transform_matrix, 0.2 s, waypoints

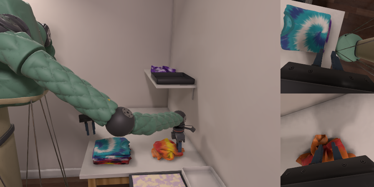R 898 -31 807, 9 1 -100, -12 -99 -2, 28. L 366 80 899, 11 -38 -92, -99 5 -14, 26. Base. Camera 442 -1068 1472, 19 94 -27, 98 -19 2
right matrix: 0.989 -0.122 0.089 0.898 -0.123 -0.992 0.006 -0.031 0.087 -0.017 -0.996 0.807; gripper: 0.028
left matrix: -0.096 -0.989 0.115 0.366 -0.924 0.045 -0.379 0.080 0.369 -0.142 -0.918 0.899; gripper: 0.026
base: 0.000 0.000 0.000

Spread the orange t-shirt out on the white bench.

right matrix: 0.990 -0.118 0.080 0.898 -0.118 -0.993 0.000 -0.031 0.080 -0.009 -0.997 0.807
left matrix: -0.109 -0.988 0.107 0.366 -0.923 0.061 -0.380 0.081 0.369 -0.140 -0.919 0.899
base: 0.000 -0.001 0.000
